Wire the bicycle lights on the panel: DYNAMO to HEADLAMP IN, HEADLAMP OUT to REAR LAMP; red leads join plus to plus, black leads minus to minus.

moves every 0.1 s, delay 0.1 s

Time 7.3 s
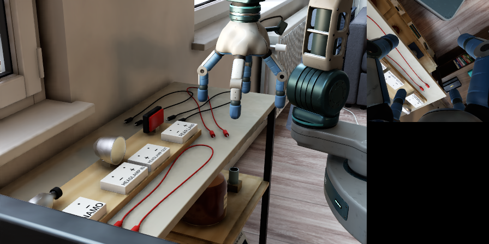C522 R526583497500600500466500406129t500427657i575500657m500575657r425500657e584525539

R495511559500534500500t500513500i488500500m500488500r512500500
R495512560500536500500t500512500i488500500m500488500r512500500
R494514559500537500500t500512500i488500500m500488500r512500500
R494515558501538499500t500512500i488500500m500488500r512500500
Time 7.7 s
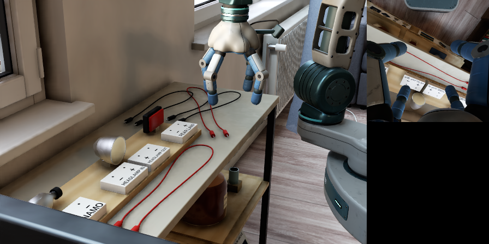C522 R524588523500600499424499436100t500442657i561500657m500561657r439500657e593526544

R494516558501539500500t500512500i488500500m500488500r512500500
R495517558501539500500t500512500i488500500m500488500r512500500
R495517558501539500500t500512500i488500500m500488500r512500500
R494518557501538500500t500512500i488500500m500488500r512500500
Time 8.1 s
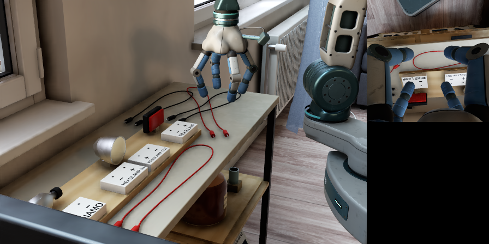C522 R522595547501600499401501488071t500458657i547500658m500547658r453500658e593525544

R494520557501536501500t500512500i488500500m500488500r512500500
R494521557501534501500t500512500i488500500m500488500r512500500
R494522555501532500500t500511500i488500500m500488500r512500500
R494523552501528500500t500505500i488500500m500488500r512500500
